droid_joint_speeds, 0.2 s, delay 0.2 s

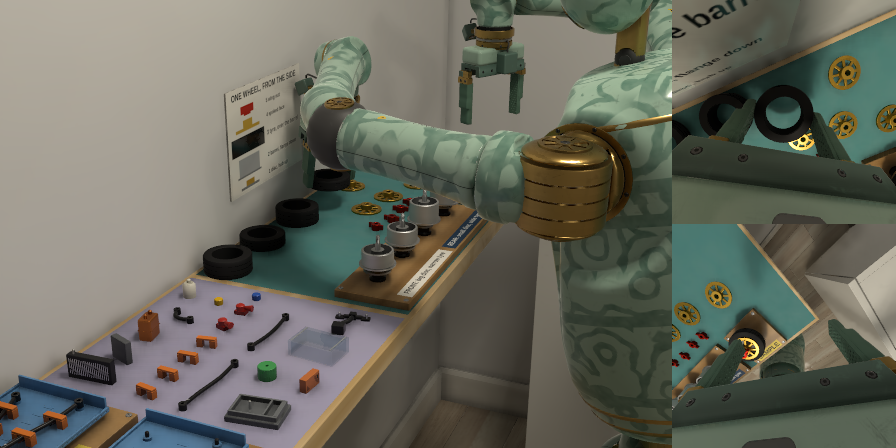R joints 138 61 -108 109 -111 118 -155, 483 -313 131, 0 0 -100, -32 -95 0, 110. L joints 107 3 -83 64 111 -103 68, 640 -31 59, 23 -11 -97, -42 -91 0, 71. Torso joints 196. Camera -271 1196 558, 55 -75 -36, -81 -59 -1

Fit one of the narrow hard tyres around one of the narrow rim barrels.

[0.00, 0.00, 0.00, 0.00, 0.00, 0.00, 0.00, 0.00, 0.19, 0.57, -0.08, 1.14, 0.25, -0.05, 0.61, 0.44, 0.000]
